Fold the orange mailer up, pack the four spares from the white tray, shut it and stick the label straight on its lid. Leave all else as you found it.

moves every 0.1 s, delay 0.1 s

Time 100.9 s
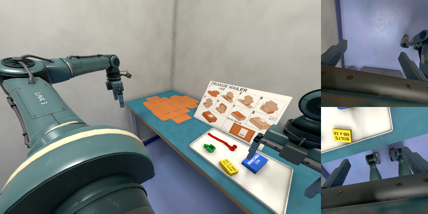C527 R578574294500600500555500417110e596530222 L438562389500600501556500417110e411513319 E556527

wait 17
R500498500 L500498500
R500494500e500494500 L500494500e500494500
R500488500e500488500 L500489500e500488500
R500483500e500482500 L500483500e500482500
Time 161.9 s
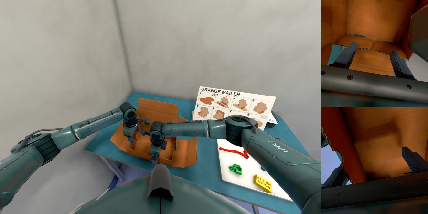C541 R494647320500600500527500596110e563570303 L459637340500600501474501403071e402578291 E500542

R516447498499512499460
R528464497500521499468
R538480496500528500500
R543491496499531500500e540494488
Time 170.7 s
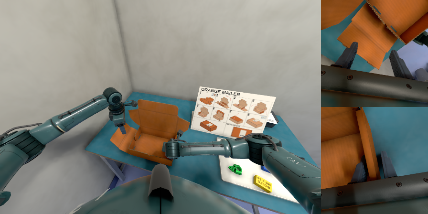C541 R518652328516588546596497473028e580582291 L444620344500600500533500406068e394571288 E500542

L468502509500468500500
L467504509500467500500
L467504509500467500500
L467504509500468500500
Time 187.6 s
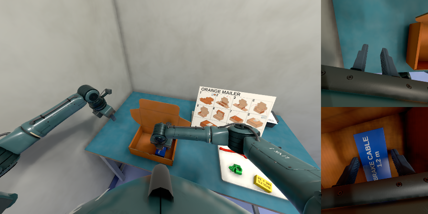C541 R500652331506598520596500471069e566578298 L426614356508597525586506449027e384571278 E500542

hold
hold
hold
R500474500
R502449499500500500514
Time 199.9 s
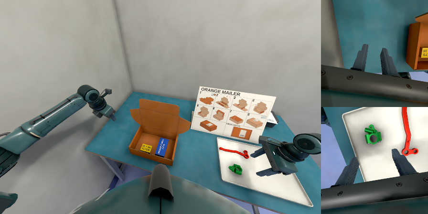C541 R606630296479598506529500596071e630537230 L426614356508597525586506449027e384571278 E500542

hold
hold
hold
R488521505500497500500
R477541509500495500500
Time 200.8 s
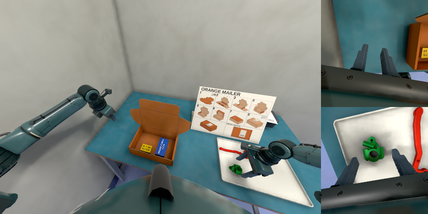C541 R598648299479598505524501597071e630545244 L426614356508597525586506449027e384571278 E500542

R498508500500500500460
R500502500500500500460
R500500499500500500460
R500500499500500500460
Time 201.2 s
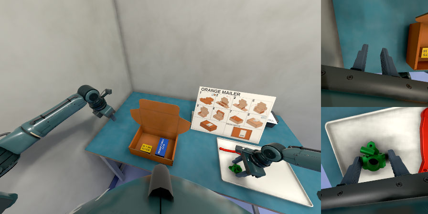C541 R597653299479598505524500597052e629548247 L426614356508597525586506449027e384571278 E500542

R500500500500500500490
R500499500500500500490
R500495500500500500490
R500489501
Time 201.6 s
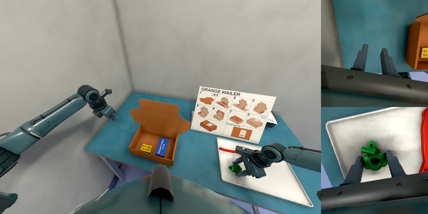C541 R597653299480598505524500597047e629547247 L426614356508597525586506449027e384571278 E500542

R500477501
R500469500
R501477500
hold
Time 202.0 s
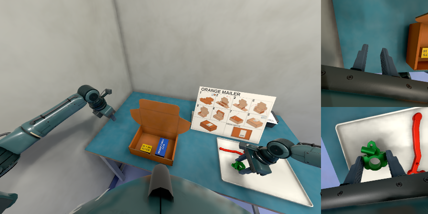C541 R597644299480598505524500597047e630544243 L426614356508597525586506449027e384571278 E500542

hold
R500500500
R498496500
R489477503500501500500
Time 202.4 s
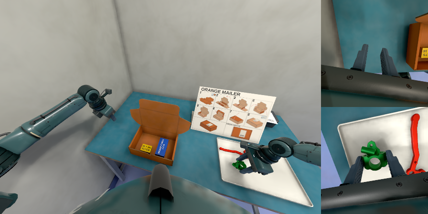C541 R597643299479598505524500597047e630543242 L426614356508597525586506449027e384571278 E500542

R478459506500504500500
R462462508500510499500
R449478508500517499500
R440489508500522500500
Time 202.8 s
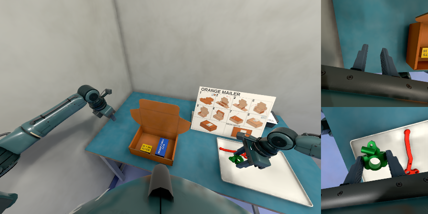C541 R585630302481598507533500594047e630541240 L426614356508597525586506449027e384571279 E500542

R439494508500524501500e491513539
R438496509500525501500
R439496511500525500500
R439497514500525501500
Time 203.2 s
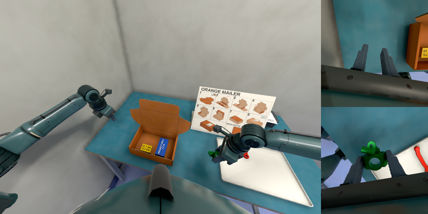C541 R559627306484598513563500578047e627547255 L426614356508597525586506449027e384571279 E500542

R440498517500525501500
R442499519500525501500e458521555
R442500522500525501500e451521552
R444501525500524500500e447518547
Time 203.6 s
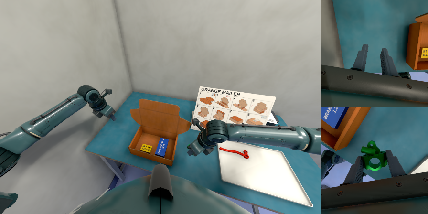C541 R535627313489598518586500552047e613557279 L426614356507597525586506449027e384571278 E500542

R444502527500524501500
R445502529500524501500
R445503528500524501500
R445503529500524500500
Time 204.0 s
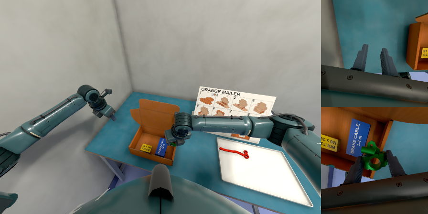C541 R512628325496598520598500519047e590564296 L426614356507597525586506449027e384571278 E500542

R446503528500524500500e435508517
R446504528500524500500e433504512
R449506527501523501500e435503506
R461519521501517501500e447507499
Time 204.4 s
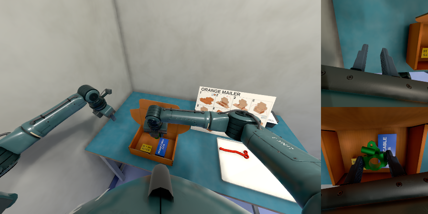C541 R490629338504598520599500485047e563568304 L426614356508597525586506449027e384571278 E500542

R477533513500510501500
R490543506
R497547502500501500500
R500540500501500500500
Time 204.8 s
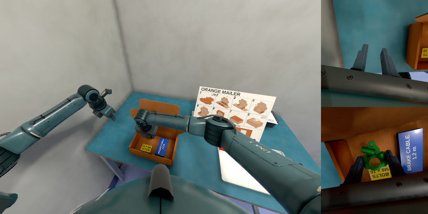C541 R480643342506598519596500471047e545573302 L426614356508597525586506449027e384571278 E500542

R501528500501500500515
R502515500
hold
hold
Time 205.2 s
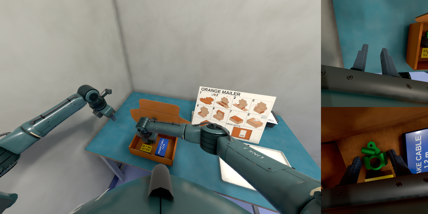C541 R481653342506598520596500471060e541578299 L426614356508597525586506449027e384571278 E500542

hold
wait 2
R500473501e508487509
R501447500500499500472e516477515
R510437497500496500500e527475516
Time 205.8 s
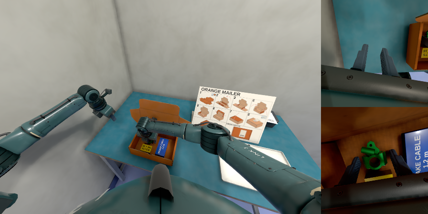C541 R481650342506598520596500471062e543577300 L426614356508597525586506449027e384571278 E500542

R522448490500492500500e537480512
R538468483500486500500e553486506
R552486476499481500500
R560496473499478499500
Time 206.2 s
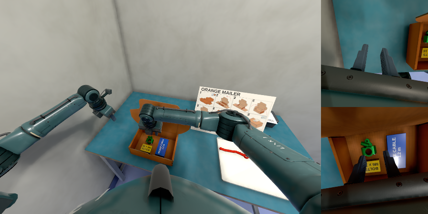C541 R489629339503598521598501482034e558568305 L426614356508597525586506449027e384571278 E500542

R562497472500477499500
R561498471500477499500
R561498473499477500500e566484470
R562498477499476500500e564479464
